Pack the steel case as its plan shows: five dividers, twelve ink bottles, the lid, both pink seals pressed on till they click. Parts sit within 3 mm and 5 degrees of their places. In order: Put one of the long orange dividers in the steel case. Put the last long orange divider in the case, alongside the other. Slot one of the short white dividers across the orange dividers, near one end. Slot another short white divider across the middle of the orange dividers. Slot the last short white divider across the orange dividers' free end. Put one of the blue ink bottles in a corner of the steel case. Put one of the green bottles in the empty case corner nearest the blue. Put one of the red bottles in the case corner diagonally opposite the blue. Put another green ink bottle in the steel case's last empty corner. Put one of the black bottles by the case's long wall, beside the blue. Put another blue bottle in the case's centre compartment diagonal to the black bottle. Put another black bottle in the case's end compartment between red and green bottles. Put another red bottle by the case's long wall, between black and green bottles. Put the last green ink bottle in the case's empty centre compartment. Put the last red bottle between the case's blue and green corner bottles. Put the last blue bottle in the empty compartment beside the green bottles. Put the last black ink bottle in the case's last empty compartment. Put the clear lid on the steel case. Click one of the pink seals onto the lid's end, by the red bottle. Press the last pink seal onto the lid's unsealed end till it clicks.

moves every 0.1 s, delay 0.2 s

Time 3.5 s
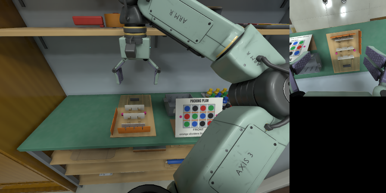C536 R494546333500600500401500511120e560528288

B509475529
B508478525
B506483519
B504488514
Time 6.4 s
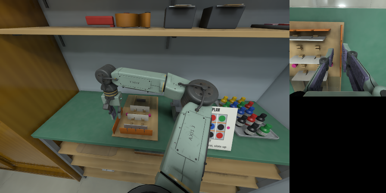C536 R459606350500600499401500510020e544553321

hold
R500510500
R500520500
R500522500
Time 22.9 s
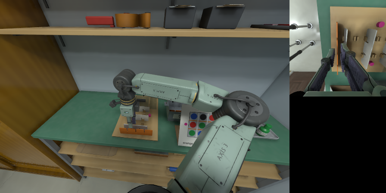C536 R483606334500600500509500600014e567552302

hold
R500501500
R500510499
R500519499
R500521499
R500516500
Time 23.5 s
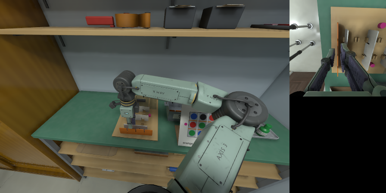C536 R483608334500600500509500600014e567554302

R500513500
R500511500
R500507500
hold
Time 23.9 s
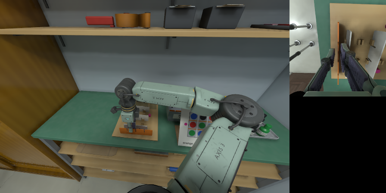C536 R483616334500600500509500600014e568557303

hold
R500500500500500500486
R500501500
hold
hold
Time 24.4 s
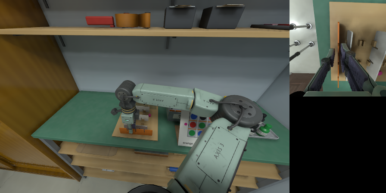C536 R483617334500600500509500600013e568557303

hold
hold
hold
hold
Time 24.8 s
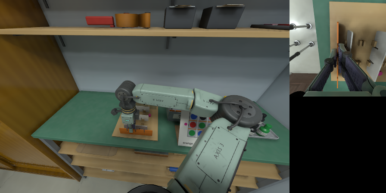C536 R483617334500600500509500600003e568558303

hold
hold
R500487500
R502474501
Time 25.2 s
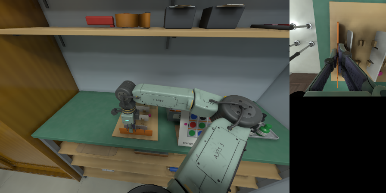C536 R483617334500600500509500600002e568558303

R508466505
R515465510
R526467517499500500500
R536472522
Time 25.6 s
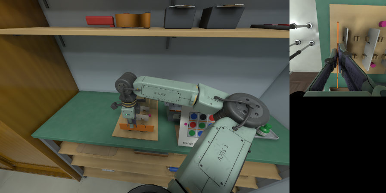C536 R485607335500600501509499600002e568554302

R541479525
R543484526
R545487528
R545490528
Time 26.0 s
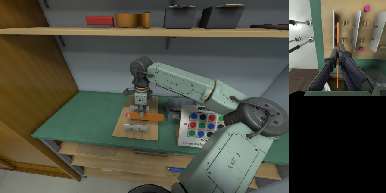C536 R500596345499600500509501600002e572553295

R546492529501501499500
R546495528e503492490
R545496528e501489491
R545496528
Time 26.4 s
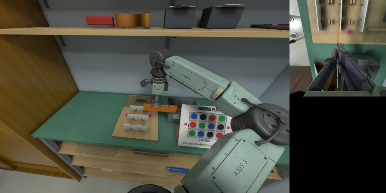C536 R519591356499600500510500600002e576554291

R546497529
R546499529500501500500
R545500529
R543501527
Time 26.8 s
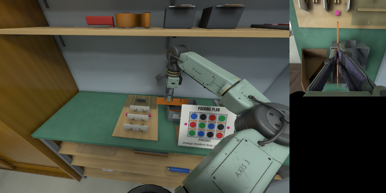C536 R541590370499600499510501599002e576553290

R537504524
R530506520
R519509513
R510510508
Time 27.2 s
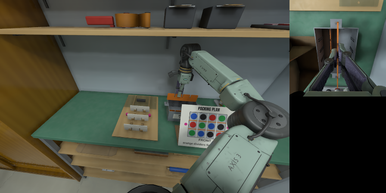C536 R557591379499600499511501599002e574555294

R503507503501500499500
R500503501
hold
hold
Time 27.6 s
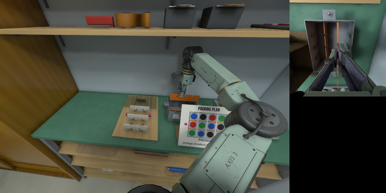C536 R560594381500600500511500599002e574556295

hold
R500505500
R500510499500501500500
R500516499
R500520500
R500524500
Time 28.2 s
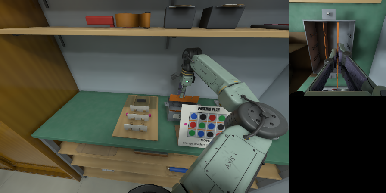C536 R560596381500600500511500599002e574557295

R501528500
R502529500
R502528500
R501526500
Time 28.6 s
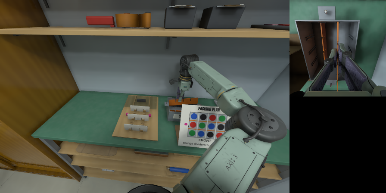C536 R559604381501600500512500599003e576561294

R501524500
R500522500
R500525500
hold
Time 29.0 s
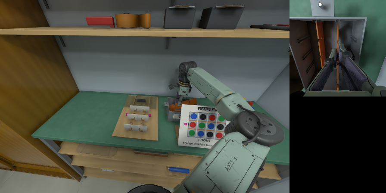C536 R560612382502600501511499599002e577565294

R500526500
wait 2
R500514501
R500503501
R500489500
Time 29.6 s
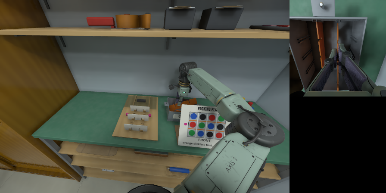C536 R560612382501600502511498599002e578565294

R500475500
R500465500
R500466500
R500471500
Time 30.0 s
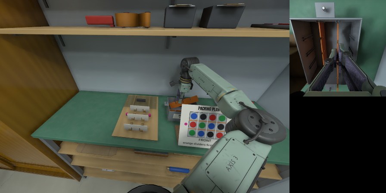C536 R560605381500600500512500599002e577562294

R500475500
R500485500
hold
hold
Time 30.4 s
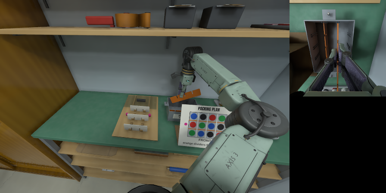C536 R560593381500600500512500599002e574556295

hold
hold
hold
R498507500
R497512500
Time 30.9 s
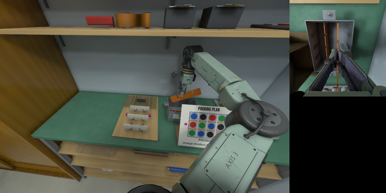C536 R560593381500600500512500599002e574555295

R498510500500501500500
hold
hold
hold
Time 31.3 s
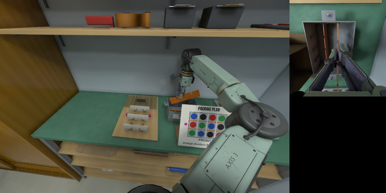C536 R559596381500600500513500599002e574557295

R500502501
R500504501
R500506500
R500506499
R500506500
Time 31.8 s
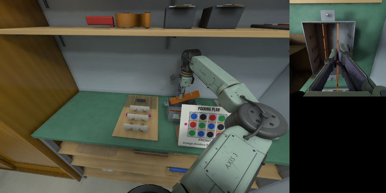C536 R559597381500600500513500599002e574557295

R500506500
R500506500
R500506500
R500506500
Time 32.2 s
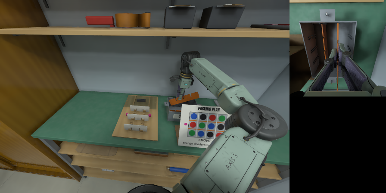C536 R559600381500600500513500599002e575559294

R500506500
R500506500
R500506500
R500506500
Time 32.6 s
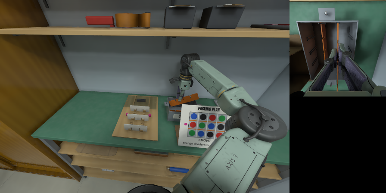C536 R559602381500600500513500599002e576560294

R500506500
R500506500
R500506500
R500506500
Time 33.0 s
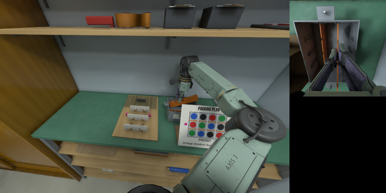C536 R559605381500600500513500599002e576561294

R500506500
R500505500
R500505500
R500506500
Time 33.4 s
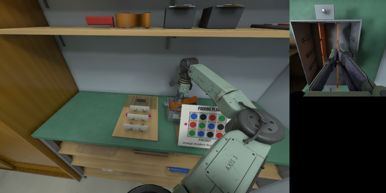C536 R559607381500600500513500599002e576562294

R500506500
R500506500
R500506500
R500506500
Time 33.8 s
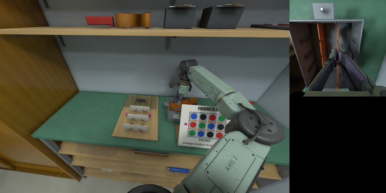C536 R559610381500600500512500599002e577564294

R500506500
R500506500
R500507500
R500510500
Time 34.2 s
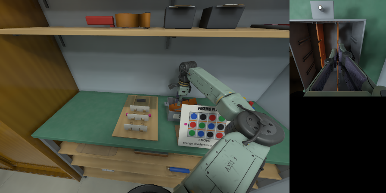C536 R559612381500600500512500599002e577565294

R500512500
R500501501
hold
hold
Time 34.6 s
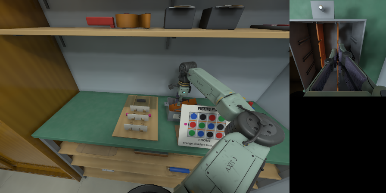C536 R559612382500600501512499599002e578565294

R500501500
hold
hold
R500490500
R500478500
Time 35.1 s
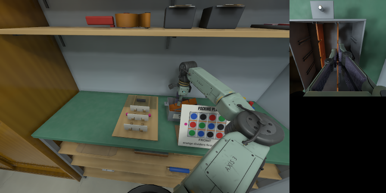C536 R559612381500600500512500599002e577564294

R500470500
R500472500500500502500
R500480500501500506500
R501488500501500509500
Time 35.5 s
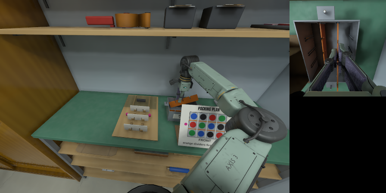C536 R559603381500600500513500599002e576561294

R502493500502500514500
R502493500502499518500
R503493500502499520500
R503493500502500520500
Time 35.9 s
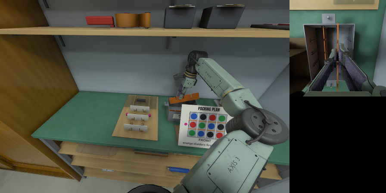C536 R559598381484599502512500599002e577561293

R502495499502500517500
R501496500502500513500
R500497500
R500499500500500502500
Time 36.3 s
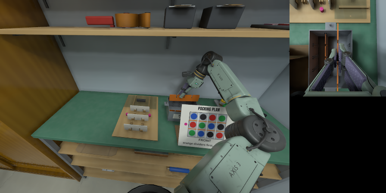C536 R560595381456590505512500599002e579568292

hold
hold
hold
Re500488497
R499500500e499476495
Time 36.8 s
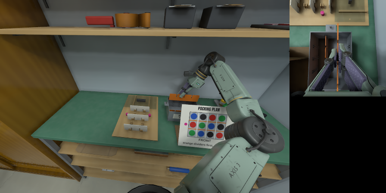C536 R560594381455589505512500599002e579569292

Re498471493
Re496471493
R501500500e494471494
Re492472496
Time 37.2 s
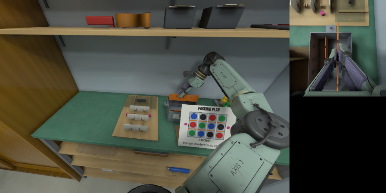C536 R560594381455589505512500599002e578561291

Re490472498
Re488472499
Re487475501
Re488479501
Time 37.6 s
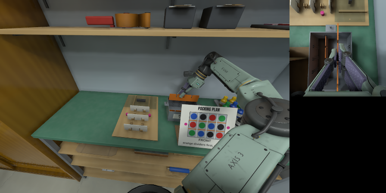C536 R560594381455589505512500599002e575549289

hold
hold
hold
hold
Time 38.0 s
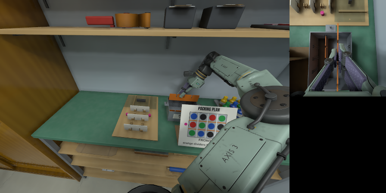C536 R560594381455589505512500599002e571541289

R500502500
R500505500
R501506500
R501506500
R500506500e504506500
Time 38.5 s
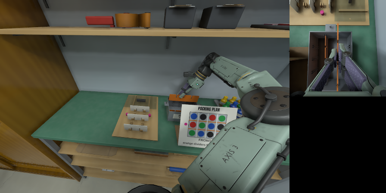C536 R560596381455589505512500599002e571541289

R500506500e506509499
R500506500e505508499
R500506500e504507500
R500504500e503505500
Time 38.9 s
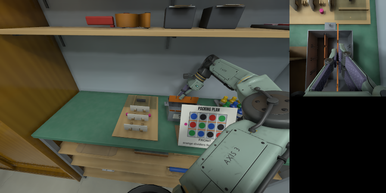C536 R560598381455589505512500599002e572544289

hold
hold
hold
R500508500e504508500
R500516500e508516499
